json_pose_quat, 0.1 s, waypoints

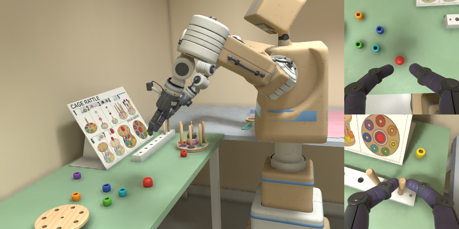R 575 -173 110, 69 18 -71, 26 -97 0, 9, tips 0 -12 147, 0 14 147. L 403 332 202, 50 0 -87, 0 -100 0, 22, tips 0 19 146, 0 -19 147. Base. Camera -51 1206 495, 39 -89 -24, -92 -39 -7
{"right": {"position": [0.575, -0.173, 0.110], "rotation": [0.048, -0.916, -0.120, -0.381], "gripper": 0.009, "thumb": [0.000, -0.012, 0.147], "index": [0.000, 0.014, 0.147]}, "left": {"position": [0.403, 0.332, 0.202], "rotation": [0.000, -0.966, 0.000, -0.259], "gripper": 0.022, "thumb": [0.000, 0.019, 0.146], "index": [0.000, -0.019, 0.147]}, "base": [0.000, 0.000, 0.000]}

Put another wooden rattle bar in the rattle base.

{"right": {"position": [0.576, -0.173, 0.111], "gripper": 0.000, "thumb": [0.000, -0.001, 0.142], "index": [0.000, -0.004, 0.139]}, "left": {"gripper": 0.023, "index": [0.000, -0.020, 0.147]}, "base": [0.000, -0.001, 0.000]}
